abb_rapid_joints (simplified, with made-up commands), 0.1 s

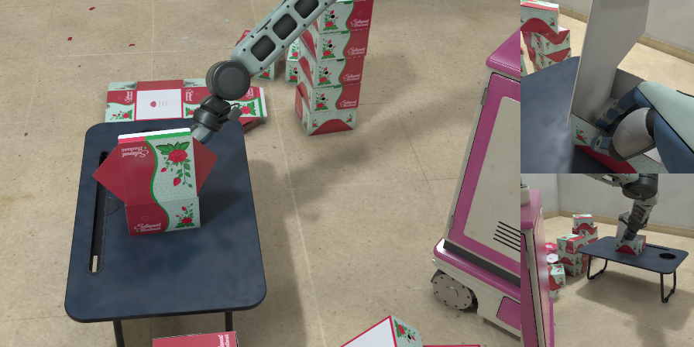R joints -13 107 65 58 -54 19 -4, 780 549 304, -42 26 -87, 52 85 0, 8, tips 12 28 104, 17 48 106, 3 48 104, -11 46 102, -24 45 92. Camera 37 1285 1234, 47 -60 -65, -78 -63 1
MoveAbsJ [-13.2,106.6,64.8,58.1,-54.2,19.0,-4.4], v10, fine, tool0;
g_MoveTo 8.2;
Set_thumb [12.4,27.6,104.4];
Set_index [17.2,48.5,105.9];
Set_middle [3.3,48.3,104.1];
Set_ring [-10.6,45.9,102.4];
Set_little [-23.6,45.3,92.0];

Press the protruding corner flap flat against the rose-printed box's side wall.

MoveAbsJ [-12.1,101.5,60.0,62.7,-54.9,16.6,0.1], v300, fine, tool0;
g_MoveTo 47.4;
Set_thumb [12.4,5.1,104.4];
Set_index [17.2,72.1,104.9];
Set_middle [3.3,69.8,105.2];
Set_ring [-10.6,71.0,102.5];
Set_little [-23.8,71.8,91.6];
